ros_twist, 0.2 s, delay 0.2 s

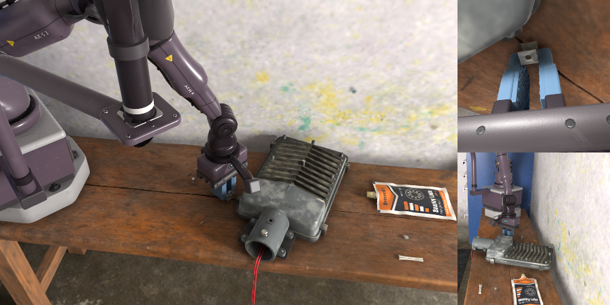R 309 -293 26, 0 0 -100, -99 -13 0, 14. Camera -66 -794 695, 46 58 -67, 79 -61 0

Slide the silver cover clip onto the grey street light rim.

twist: {linear: {x: 0.006, y: -0.020, z: -0.011}, angular: {x: 0.00, y: 0.01, z: 0.43}}
gripper: {position: 0.011}
